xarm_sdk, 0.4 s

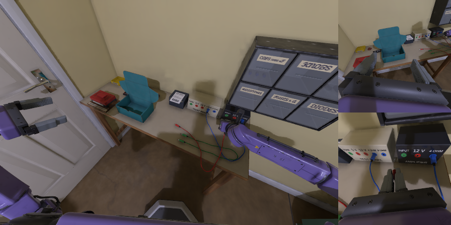R 569 -288 864, 82 -9 -57, -12 -99 -1, 10. L 388 432 1097, 81 -49 -32, -58 -77 -28, 94. Base. Camera 130 5 1387, 69 4 -73, 6 -100 0
right.set_servo_cartesian([568.9, -287.8, 864.1, -179.2, -55.1, -7.3])
right.set_gripper_position(89)
left.set_servo_cartesian([388.4, 431.8, 1096.7, -139.5, -64.8, -74.9])
left.set_gripper_position(850)
base.move(0.0, 0.0, 0.0)

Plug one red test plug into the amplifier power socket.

right.set_servo_cartesian([580.1, -356.7, 852.1, -180.0, -54.9, -22.8])
right.set_gripper_position(0)
left.set_servo_cartesian([388.6, 431.9, 1096.7, -139.5, -64.7, -74.9])
base.move(0.1, 0.0, 0.0)
